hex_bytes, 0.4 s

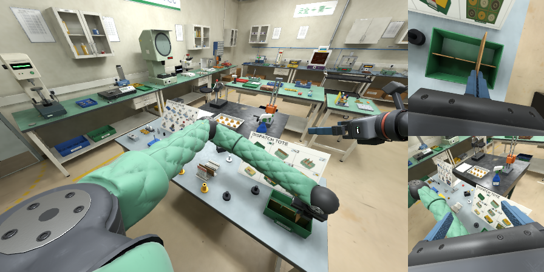R 399 232 374, -19 54 82, 97 -4 25, 110. L 435 643 309, 19 95 26, 81 0 -59, 2. Base. Camera 758, 0 57 82, 100 1 0

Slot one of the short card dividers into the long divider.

8008008008008008000007DB7FC875800800800FF8800800800
